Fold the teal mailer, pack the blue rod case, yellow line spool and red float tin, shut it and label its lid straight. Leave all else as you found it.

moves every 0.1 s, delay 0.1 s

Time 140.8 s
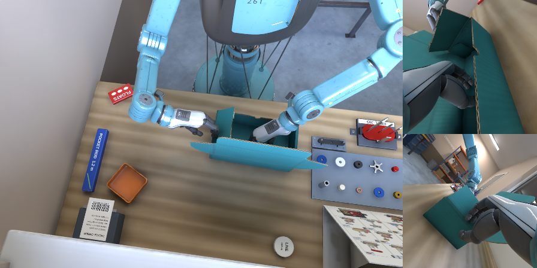C570 R508721332548585478586449494025t516525623i521562622m505569623e462709409 L553739326501596473596507527029t514475624i521432625m504432625e633664375

R521501495498500500500i501521504m499510503 Lt509496500
R518505498499501504500i501519503m500504501
R513505501499502508500i500511500m500500499e506503502
R509506502500503512500i500505500e503501501 Lt507501501
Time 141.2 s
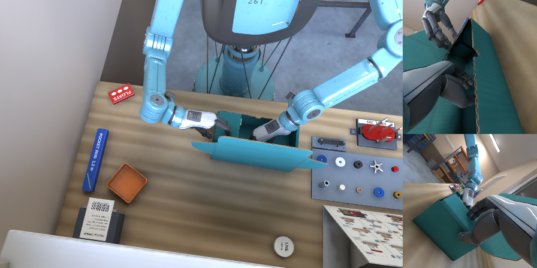C570 R516721331548584476586450496047t515517624i522581626m504579626e466710408 L553739326500596473596507527025t516472624i521432625m504432625e633664375

R507507500502504516500i500501500e499498496 Lt506503501
R505509498503504519500t500508499m500499500e498497492 Lt505504501
R504510498502504519500t500509499i499496499m500499500 Lt505505501
R504512498500504518500 Lt505506501
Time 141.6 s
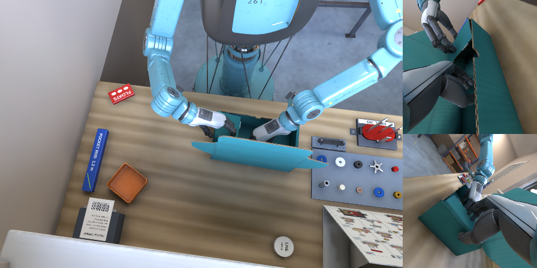C570 R518724331524594475596473490047t515519624i522585626m504577625e466710407 L552739326500596473596508527024t517471624i521432625m504432625e633664375

R504515498498504516500 Lt505506502
R504517498495504515500 Lt504506502
R504518499491504513500t501506499i500499500m500499500 Lt504507502
R503514499491502509500t501508499i500497500m500497500 Lt504508502
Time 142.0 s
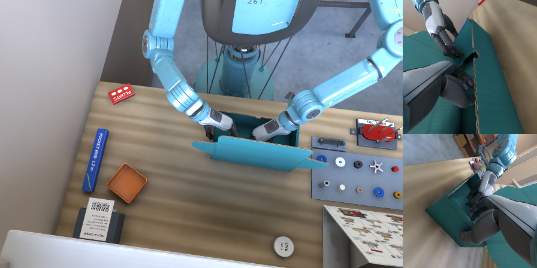C570 R518730331500595469599495484044t514520624i521582625m504577624e467710405 L552739326500596473596508527025t516471624i521432625m504432625e633664375

R502508499t502510499
R501504499499500501500t502511498i500497500m500497500 Lt504509501
Rt502510499
R502503499t502507499i500500501m500499500 Lt503509501
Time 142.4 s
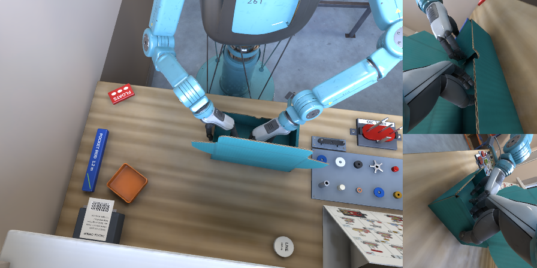C570 R518732331494593463599500483040t514521624i521579625m504574625e467711408 L552739326500596473596508527026t516472624i521432625m504432625e633664375

Rt501505499i500502500 Lt503509502
R502503499500500499500t502506499i500501500
R500507499494499500500t502516497i500494499m500496499 Lt503510502
R497511499488499501500t503518496i500492499 Lt503510502
R495510501484498501500t502519496i500492499m500495499
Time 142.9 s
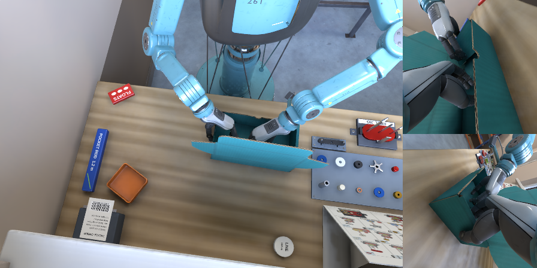C570 R517733330493590458599500483037t515523624i521577625m504573624e466711410 L552739326500596473596508527026t515473624i521432625m504432625e633664375

R494507502483498499500t502518496i500493499m500495499 Lt503510502
R494505502484498499500t503516496i500493499m500495499 Lt503510502
R496504501485498500500t503515497i500492499m500495500e496501526
R498503500490498500500t503514496i500491498m500494499 Lt503511502
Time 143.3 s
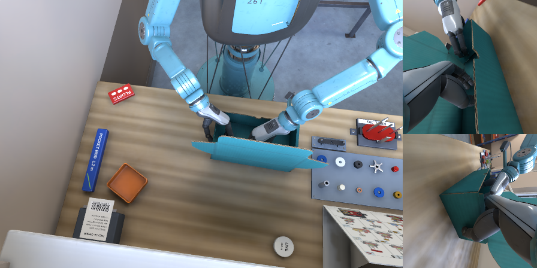C570 R515734331494580440599497485022t515533622i521572624m504568623e462712421 L552739326500596473596508527026t515473624i521432625m504432625e633664375

Rt503514496i500489498m500493498
Rt503516496i500488498m500492498
Rt503517495m501492498
Rt503518494i499487497m501491498
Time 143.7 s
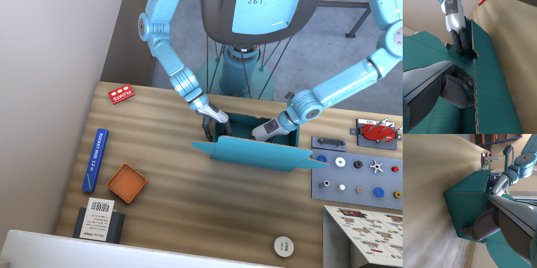C570 R514734331495574433599496488017t515535622i521569625m504566624e462712426 L552739326500596473596508527026t515473624i521432625m504432625e633664375

Rt503520493i499486496m500490497 Lt503512502
Rt504521492i499485496m500490496
Rt504522492m500490496
Rt504523491m501489496
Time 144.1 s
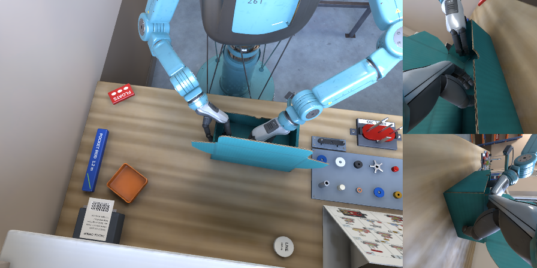C570 R514734331495574433599496487015t515536623i521568625m504565625e462712426 L552739326499596473596508527027t515473624i521432625m504432625e633664375

Rt504524490i499485495
Lt502512502
hold
Rt505524490m500489495
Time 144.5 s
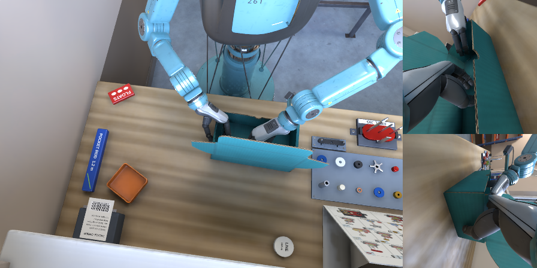C570 R514734331495574433599496487013t514537623i521566624m505564625e462712426 L552739326499596473596508527027t515474624i521432625m504432625e633664375

hold
hold
hold
Lt503512501
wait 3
Lt503512502
Rt505523490m500488494
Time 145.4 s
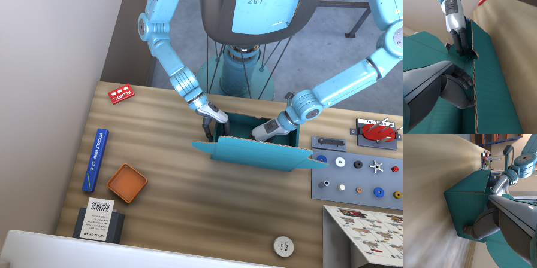C570 R514734331495574433599496487013t515537623i521566624m505564625e462712426 L552739326499596473596508527027t515474624i521432625m504432625e633664375

R501502498500500500500t505522491i500488496m500489495
R501505498501500502500t505515495i500492498m500491496
R500508498501500505500t504510497i500496499m500493497
R499511499502500507500t504506498i500498499m500494497
R499512499502500507500t504504499i500499500m500495498
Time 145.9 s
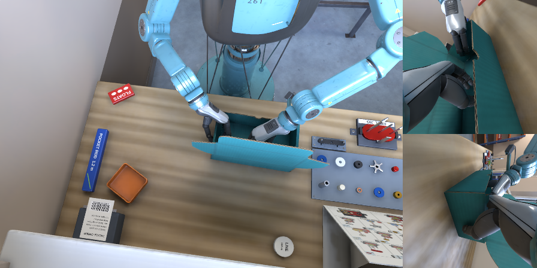C570 R514735331492574433599499487013t515537623i521566624m504563624e462712425 L552739326499596473596508527027t515474624i521432625m504432625e633664375

R498513499502500507500t503503500i500501501m500497499
R498512499502500506500t502502500m500498500
R497511499502501505500t500503500m500497500
hold
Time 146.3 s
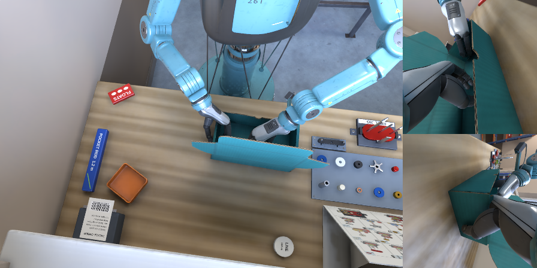C570 R514737331486574434599507488013t517536623i521567625m504562623e463712423 L552739326499596473596508527027t515474624i521432625m504432625e633664375

R498510499
R498509499i500499500m500497500
Rt500504499m500499501
hold
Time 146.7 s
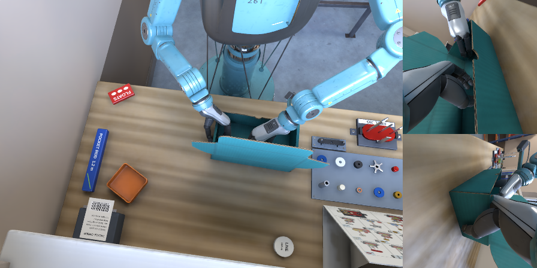C570 R514737331484575436599510487012t516537624i521567625m504561624e464713422 L552739327499596473596508527027t514474624i521432625m504432625e633664375

Rm500498500
R498509499t500506498i500498499m500497499
R497511499499499503500t501508498i500496499m500496499
R497513499499499505500
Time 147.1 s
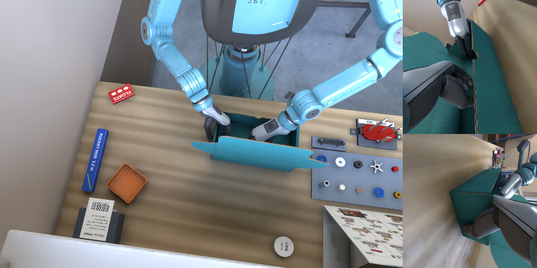C570 R514737331484575436599510487010t515538623i521565624m504561625e464713422 L552739327499596473596508527027t514474624i521432625m504432625e633664375

R497515499499499506500t501508497
R497515499499499505500t501508497m500497499
Rt501508497i500499499
Ri500499500
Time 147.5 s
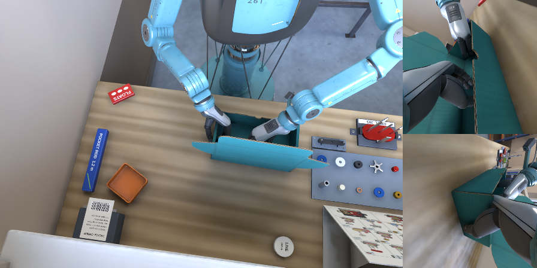C570 R513738331480575437598516487006t515540623i521562624m504559624e465713421 L552739327499596473596508527027t514474624i521432625m504432625e633664375

R497513499 Lt504513503
R497513499498499501500t502508498
hold
hold
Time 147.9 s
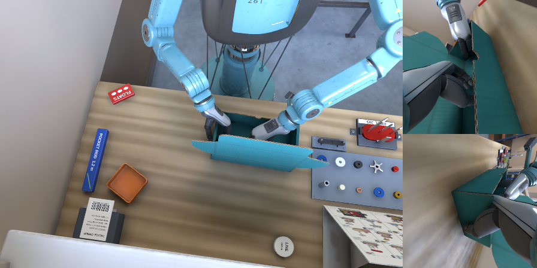C570 R513738331479575438598517487006t514540623i521562624m504559624e465713421 L552739327499596473596508527027t514473625i521432625m504432625e633664375

R497514499498499502500i500498499m501497499 Lt504514501
R496516499t502507498i500499500
R496517499498499503500t502506498i500501500m500498500
R495518499t502505498
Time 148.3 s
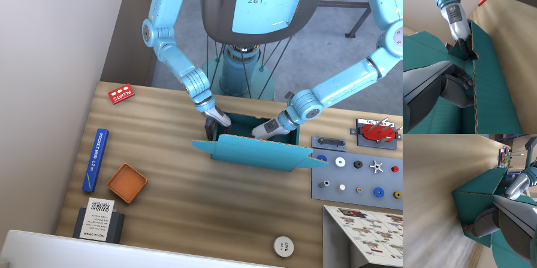C570 R513738331478575438598517487006t514540623i521562624m504559624e465713421 L552739327499596473596508527027t514473625i521432625m504432625e633664375

hold
Rt501505499 Lt504515501
R495517499t501504499
Ri500501501
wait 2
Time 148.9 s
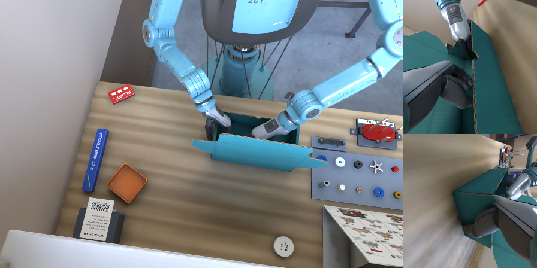C570 R513739331478576438597518487007t514539623i520562624m504559625e466713420 L552739327499596473596509527027t514474624i521432625m504432625e633664375

R496510499497499498500t501502499i500501500m500499500
R496504499496499493500t500501500i500501500m500501500 L505509500
R497498499494499490500t500499500i500501500 L505502500
R498492499494499490500t500499500i500502500m500502500e493499514 L505492500
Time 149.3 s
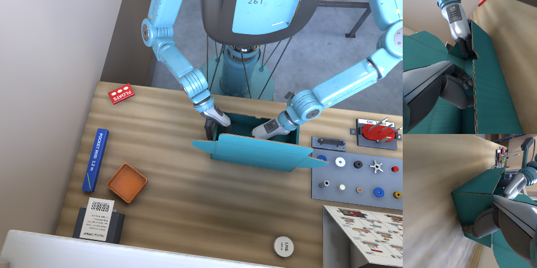C570 R514738331482577438598512486009t514537624i520563624m504560625e465713421 L552739327499596473596508527028t515474624i521432625m504432625e633664375

R499485499495499489500t500499500i500503500m500502500 L503477500
R501480500497500490500t500498500i500503500m500503500 L501463500500500501500t499498500e509475497
R501475502500502494500t500488500i500510501m500509500 L505458500501497501500t497490499
R501469503503503498500t500482500i500516501m500514500 L512459499503493501500t497489499
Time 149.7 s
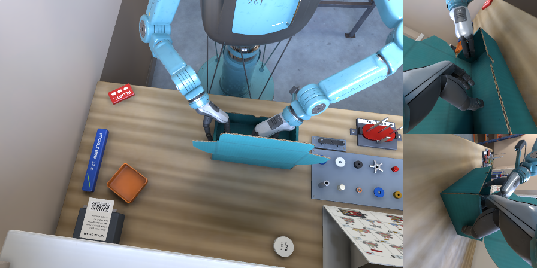C570 R514732331492575435599498485015t514535624i520566624m504563625e462713424 L553728327500596474596508528038t517485625i521432625m504432625e636659374

R501465503504504500500t501480500i501519501m500516500 L525467499505489502500t499492499
R499466502504504500500t501486500i501512500m500512500 L537476500507485503500
R492474501502505498500i500504500e502499491 L546483500508484504500t500498500e535488518
R482484499501507496500i500499500 L549486498508484503500
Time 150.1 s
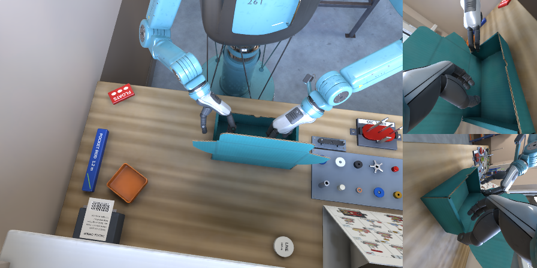C570 R513718332489579439598498480054t515514624i521585625m504580625e463712418 L565715327500598481589509545029t515475624i521432625m504432625e646651377

R469494498500511493500i500497500 L550486496508484503500
R458501497499515491500i500497500 L550485493508483503500
R455504498498517490500e496501531 L549484488508484503500
R457505497498517490500e502502528 L548485483508484503500
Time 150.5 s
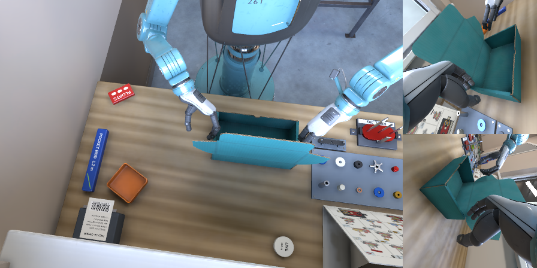C570 R499715331488580441592487463055t515512624i521582625m504581625e460711423 L586709325498600492575507565028t515475624i521432625m504432625e660646386

R460505497499517491500 L547488479509484503500
R462505497499517491500 L547490476509484502500
R464504497499518491500 L544494475509485502500
R466504497499518490500 L539497477508486502500e498497498
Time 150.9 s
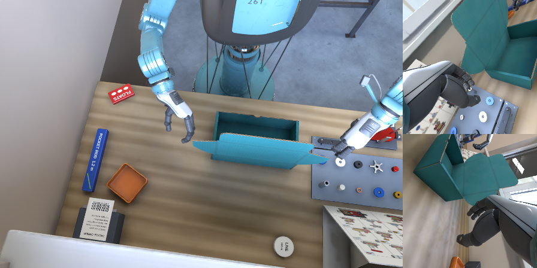C570 R483717330485581443578474443055t515512624i521582625m504581625e461712433 L605704317495600504558500581028t515475624i521432625m504432625e665644391

R467504497499517491500 L524499486505491501500
R468504497500517491500e516505504 L508500495501496500500
R470503497500518491500e518506500
R472502497499518491500e518506498 L500501500
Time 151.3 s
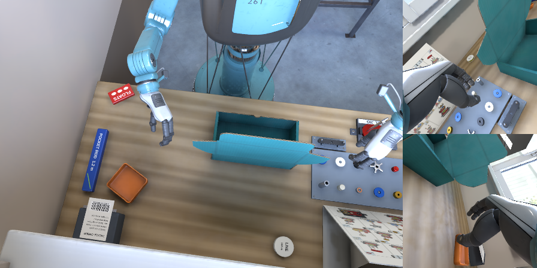C570 R469718329483583447557464426055t515512624i521582625m504581625e466713437 L613703312492599509549496587028t515475624i521432625m504432625e664643390

R473502496499518492500e513505497
R474502496500518492500e505502497
R475501496500517491500e502501496
R476500495499517491500e501500495
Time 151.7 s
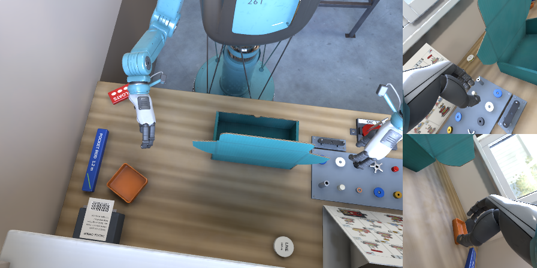C570 R458719328480585451531458414055t515512624i521582625m504581625e471715436 L613703312492599509549496587028t515475624i521432625m504432625e665643390

R477500495499518492500e504501493
R479500494500518493500e502501491
R481499493500518492500e500501489
R482498492499518492500e503501486
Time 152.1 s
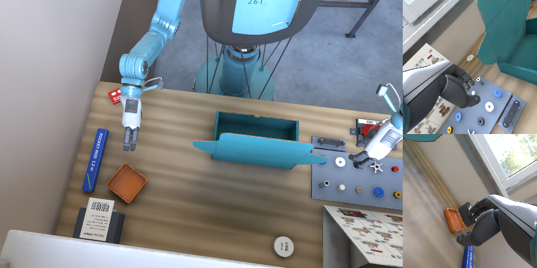C570 R449719326479587455506456411055t515512624i521582625m504581625e471715433 L613703312492599509549496587028t515475624i521432625m504432625e664643390

R483497491499518493500e505501484
R485497491499518493500e502500483
R486496490499518493500e502500481
R487496490499518493500e504499479
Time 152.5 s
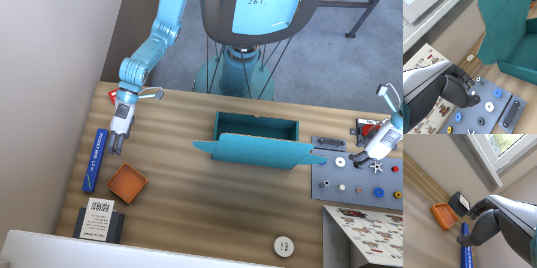C570 R442718322478589460478456413055t515512624i521582625m504581625e472716427 L613703312492599509549496587028t515475624i521432625m504432625e664643390

R488497491499519493500e505498478
R487498492499519493500e502498480
R486500493499518493500e501497481
R485501494499518493500e499496482
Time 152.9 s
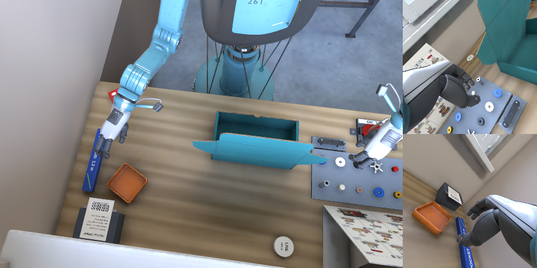C570 R436717319477591465451458423055t515512624i521582625m504581625e474715418 L613703312492599509549496587028t515475624i521432625m504432625e664643390

R486501495499518493500e499496483
R486501496498519493500e504496481
R485502496498519494500e505496480
R485503497499518494500e499494482
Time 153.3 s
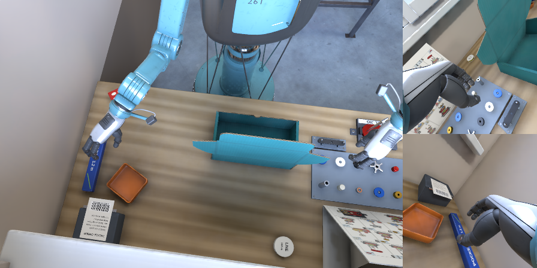C570 R430718317478593470426464443055t515512624i521582625m504581625e474713410 L613703312492599509549496587028t515475624i521432625m504432625e664643390

R486503497499518494500e499494482
R486502498498518493500
R487503498497518493500
R487504498498518494500 L500500500
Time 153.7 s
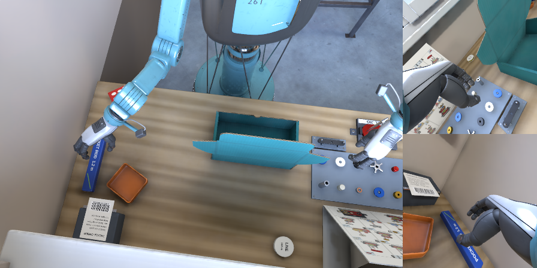C570 R424719316480594473411471465055t515512624i521582625m504582625e475711402 L613703312492599509549496587028t515475624i521432625m504432625e664643390

R488505498498519494500e503491480
R488504498498519494500e498490482
R489504499497518494500e495490484
R491506499497518494500e498490484
